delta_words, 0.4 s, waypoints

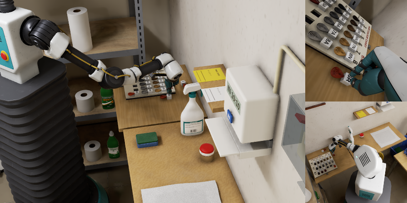R 27 1226 1801, 0 100 4, -9 -4 100, 0, tips 12 39 123, 19 54 127, 6 44 69, -10 41 61, -21 40 55. Base. Camera 2092, -3 58 81, 100 5 0

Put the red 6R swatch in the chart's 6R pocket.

R left 1 down 1 open 25t502480501i497520499m500500505r500500505l500498504
